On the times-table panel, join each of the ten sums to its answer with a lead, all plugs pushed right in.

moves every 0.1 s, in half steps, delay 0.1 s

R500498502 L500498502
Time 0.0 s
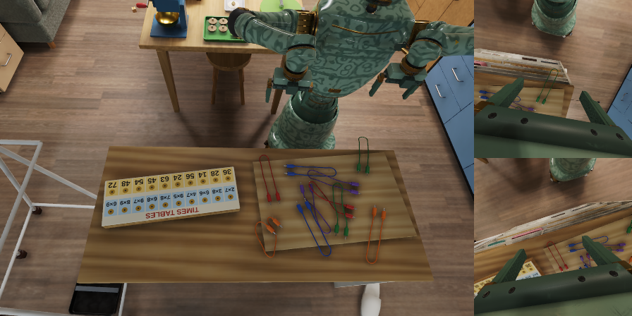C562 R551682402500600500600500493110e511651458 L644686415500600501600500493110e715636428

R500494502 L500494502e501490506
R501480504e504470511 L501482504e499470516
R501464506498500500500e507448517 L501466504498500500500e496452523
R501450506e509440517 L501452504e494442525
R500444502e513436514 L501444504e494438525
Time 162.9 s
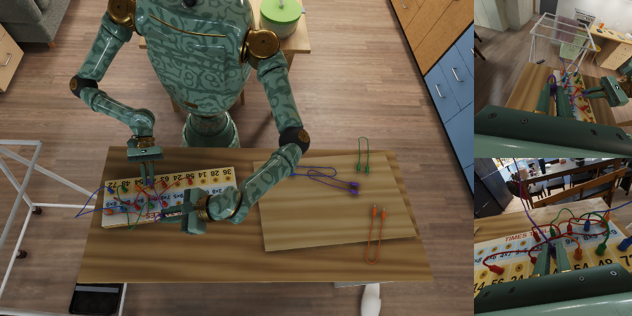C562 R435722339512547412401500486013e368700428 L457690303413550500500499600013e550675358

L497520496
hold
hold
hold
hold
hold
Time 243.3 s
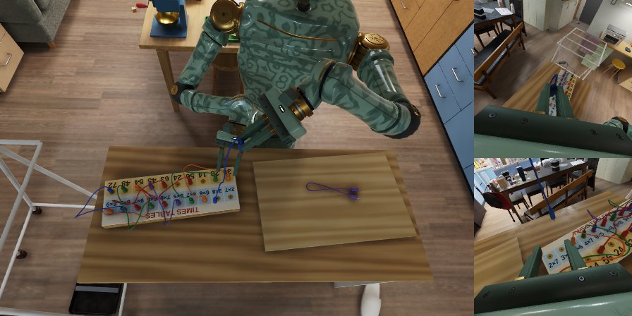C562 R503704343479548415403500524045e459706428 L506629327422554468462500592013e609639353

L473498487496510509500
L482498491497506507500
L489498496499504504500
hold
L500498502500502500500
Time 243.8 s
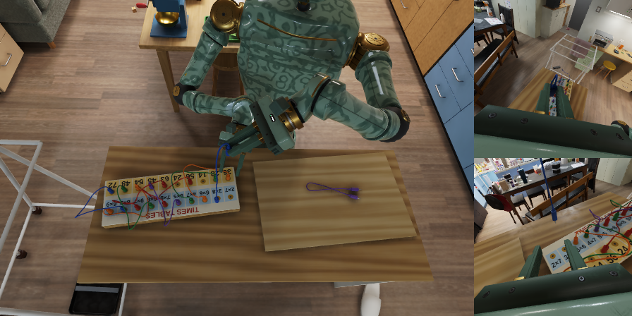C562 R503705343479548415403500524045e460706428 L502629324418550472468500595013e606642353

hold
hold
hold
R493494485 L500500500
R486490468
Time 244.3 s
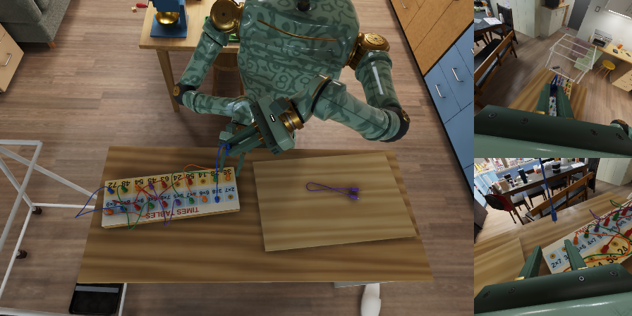C562 R503704342479548415403500524045e460706428 L502629324418550473468500595013e606642353

R476484447
R469482432498500500500
R470488426
R473500430
R482508446
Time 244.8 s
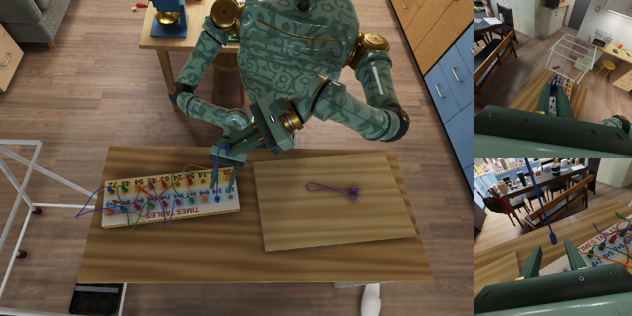C562 R495702324479547414403500524045e458697420 L502629324418550473468500595013e606642353

R490512465500498500460
R497508484500498500460
R500502498498500500460
R500498502498500500485
hold
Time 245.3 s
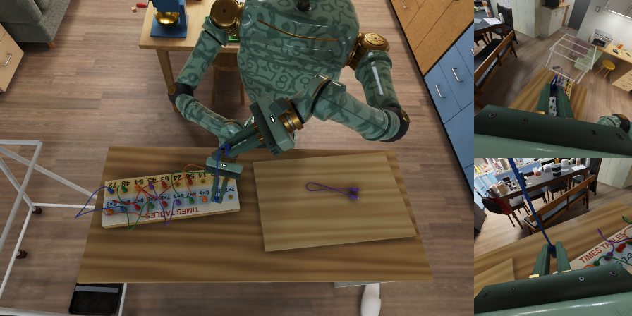C562 R494703319479547414403500523013e458696419 L502629324418550473468500595013e606642353

hold
R498500502 L500502502
R488500510 L498514498
R472498523 L494532491
R452498537 L491554485
R434498549 L488574480
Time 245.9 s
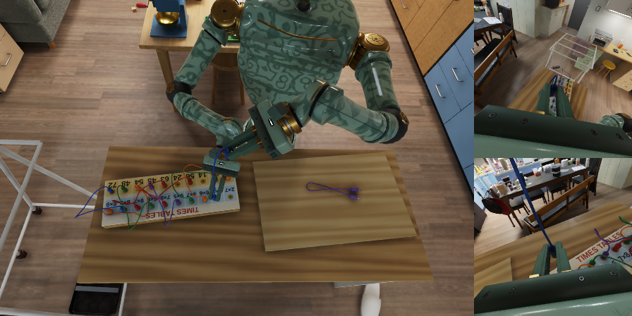C562 R490703323479546414403500523013e453696424 L501635323418550473468500595013e606647352

R419498559 L483592475
R410498567 L482608469
R409500567 L480616467
R410508567 L482620467
R428538554 L482618467
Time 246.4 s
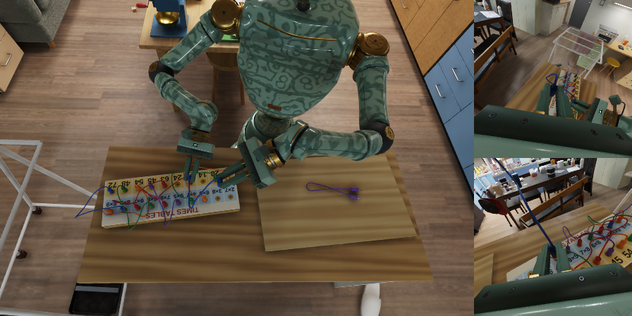C562 R466704340479546414403500523013e434689448 L496663315418550473469500595013e604664353

R453566533 L482610469
R476574512 L485596472
R493568497 L488578478500498498500
R499548484 L493556483
R500524480 L496538489
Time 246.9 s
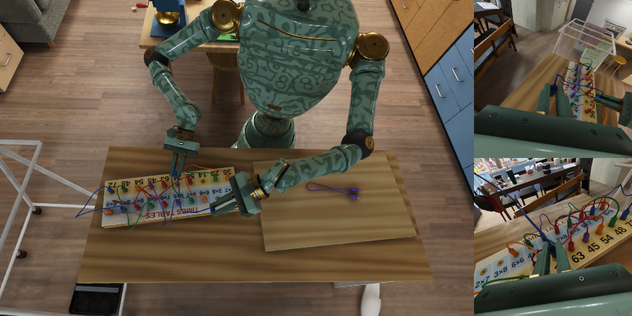C562 R457719345479546414403500523013e433691456 L491689307418550473468500595013e599675356

R502508487 L497518496
R501502496 L500504500
hold
R500498502
hold
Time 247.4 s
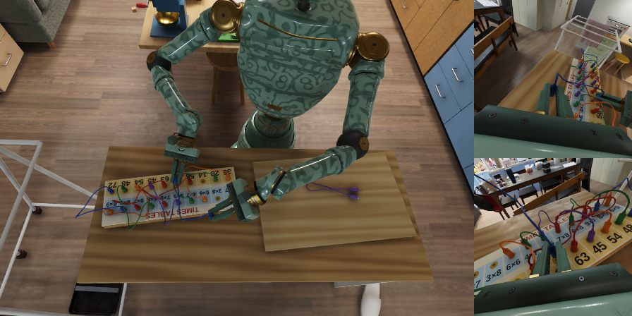C562 R457723342479546414403499523013e435693454 L491694306418550472468500595013e598677357

R505504503e507510503
R507510503498500498500
R498506500 L500498502
R483502497
R477500496
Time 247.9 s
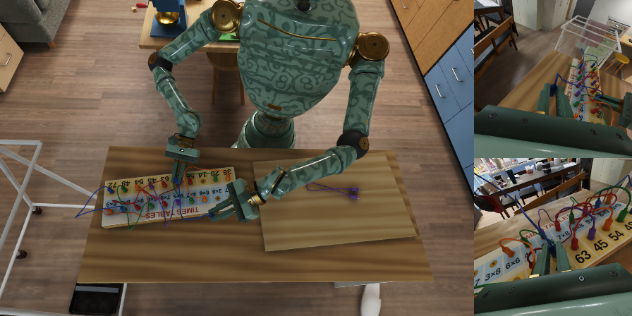C562 R456724342480546413403501523013e435694455 L491694306418550472468500595013e598677357

R479498498
R494496501
R509494503
R519496505
R519498505
